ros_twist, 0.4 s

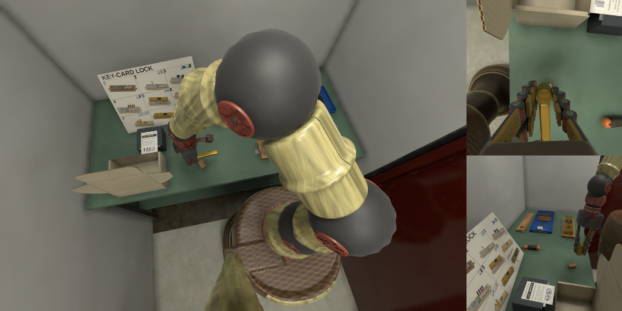R 377 303 154, 8 8 -99, 99 12 9, 24. Base. Camera 32 186 942, 38 -7 -92, -17 -99 0

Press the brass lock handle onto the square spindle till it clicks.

twist: {linear: {x: 0.047, y: -0.166, z: -0.007}, angular: {x: 0.15, y: -0.13, z: -0.68}}
gripper: {position: 0.000}
cmd_vel: {linear: {x: 0.000, y: 0.000}, angular: {z: 0.000}}
